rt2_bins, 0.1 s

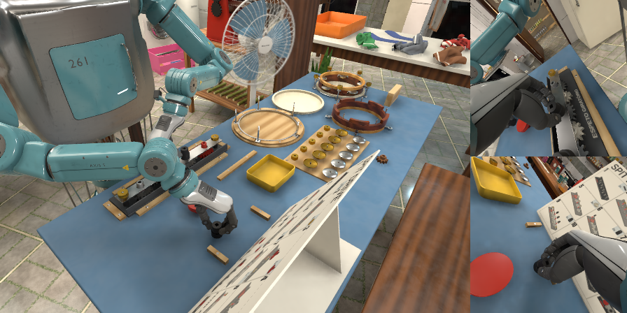R 581 -37 30, 0 0 -100, 87 50 0, 15, tips 16 32 124, 25 62 125, 6 62 125. L 345 8 70, 0 -2 -100, -29 96 -2, 28, tips 15 -25 124, 24 -68 125, 6 -67 125. Base. Camera 883 -347 560, -50 62 -60, 77 63 1

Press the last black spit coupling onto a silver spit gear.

0 128 128 128 128 128 128 254 128 128 128 128 128 128 128 128 128 128 128 128 128 128 128 179 128 128 128 128 128 128 128 128 128 128 128 128
